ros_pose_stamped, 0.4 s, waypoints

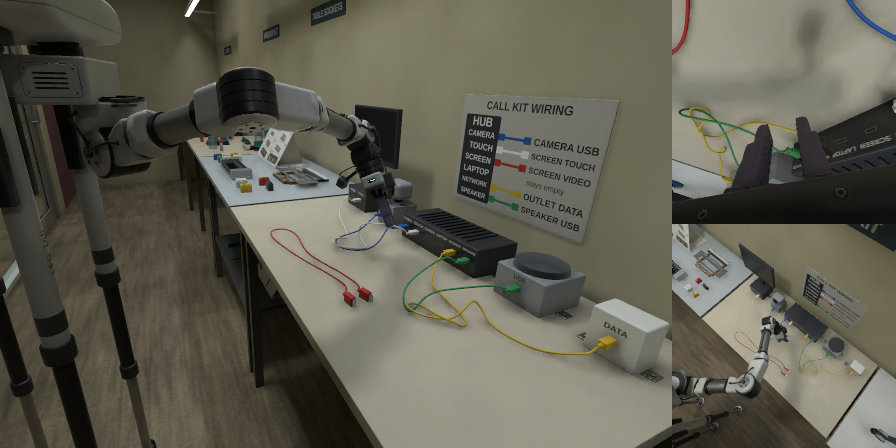R 837 -66 114, 29 -37 -88, 45 87 -22, 25. Base. Camera 488 -894 425, 23 91 -34, 97 -24 2
pose: {position: {x: 0.8366, y: -0.0656, z: 0.1137}, orientation: {x: 0.205, y: 0.949, z: -0.155, w: 0.184}}
gripper: {position: 0.0248}
base: {forward: 0.0000, left: 0.0000, turn_left: 0.000}

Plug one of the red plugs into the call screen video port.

pose: {position: {x: 0.7750, y: -0.1428, z: 0.1020}, orientation: {x: 0.400, y: 0.873, z: -0.263, w: 0.097}}
base: {forward: 0.0001, left: 0.0000, turn_left: 0.000}
